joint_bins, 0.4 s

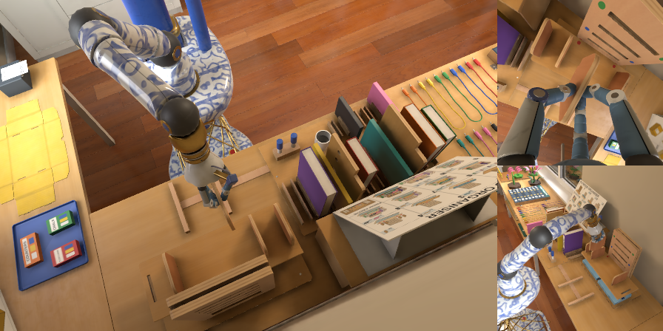R joints 49 36 71 85 136 -64 -65, 622 -22 366, 37 -1 -93, 2 -100 2, 4, tips 0 -15 145, 6 4 143, -6 4 143. Torso joints 520. Base. Camera 926 3 1129, -42 9 -90, 39 92 -9

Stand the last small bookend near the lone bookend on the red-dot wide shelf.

140 151 122 96 122 119 90 12 128 128 128 128 128 128 128 128 128 128 128 128 128
